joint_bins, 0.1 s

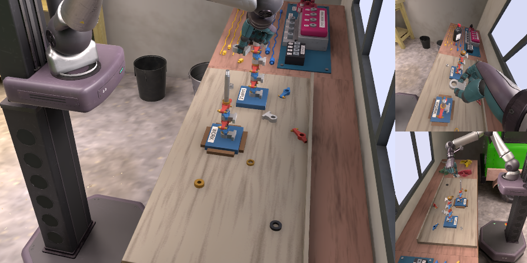R joints 35 46 56 81 6 70 -60, 512 127 333, -36 9 -93, 23 97 1, 7, tips 16 32 124, 17 62 125, 7 45 63, -10 43 56, -22 42 51. Torso joints 704. Base. Camera 662 -987 864, -20 78 -59, 97 24 0

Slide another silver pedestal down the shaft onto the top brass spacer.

128 132 128 127 124 134 119 0 128 128 128 128 128 128 128 128 128 128 128 128 128 128 128 128 128 128 128
